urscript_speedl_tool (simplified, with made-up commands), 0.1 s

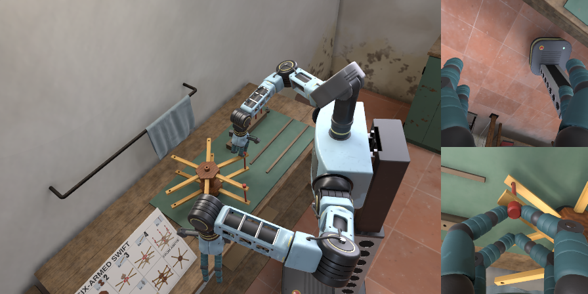R -45 1210 1092, -8 99 6, -42 3 -91, 10, tips 18 -13 131, 19 13 131, -19 6 128, -19 -6 128. L -115 921 447, 0 100 0, 17 0 99, 112, tips 19 66 131, 19 -66 131, -19 -66 131, -19 66 131. Base. Camera 1404, -8 73 68, 99 11 0

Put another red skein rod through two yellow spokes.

right: speedl(in_tool([0.068, 0.104, -0.011, -0.03, 0.01, -0.11]), a=5)
right: rq_move(255)
right: set_thumb([0.000, 0.000, 0.000])
right: set_index([0.000, 0.000, 0.000])
right: set_middle([0.000, 0.000, 0.000])
right: set_ring([0.000, 0.000, 0.000])
left: speedl(in_tool([0.000, 0.000, 0.000, 0.00, 0.00, 0.00]), a=5)
left: rq_move(0)
left: set_thumb([0.000, 0.000, 0.000])
left: set_index([0.000, 0.000, 0.000])
left: set_middle([0.000, 0.000, 0.000])
left: set_ring([0.000, 0.000, 0.000])
set_base([0.000, 0.000, 0.00])
